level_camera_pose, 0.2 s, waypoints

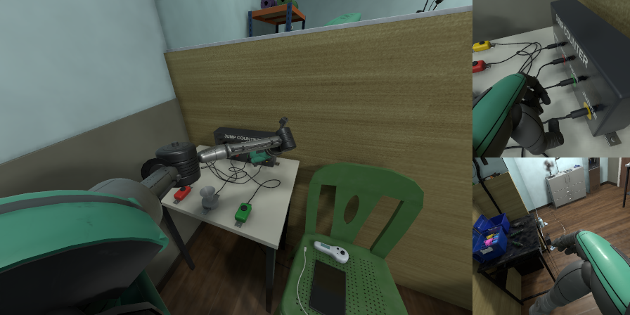R 585 45 -187, 69 59 43, 55 -4 -83, 96, tips 15 -12 123, 21 106 124, 4 106 125, -13 107 122, -28 104 102. L 73 419 603, 17 88 44, 94 -1 -35, 13, tips 17 -27 106, 17 -68 108, 6 -43 73, -10 -40 62, -22 -39 56. Base. Head 42 27. Camera 499, -5 54 84, 100 10 0
R646511203569559543555496417096t500500500i500500500m500500500r500500500l500500500 L518605401517588544594499465013t500500500i500500500m500500500r500500500l500500500 B500500500 E500500

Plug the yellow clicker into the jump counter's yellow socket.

L514598393517589543594499465013t500501501r500500502l501500501
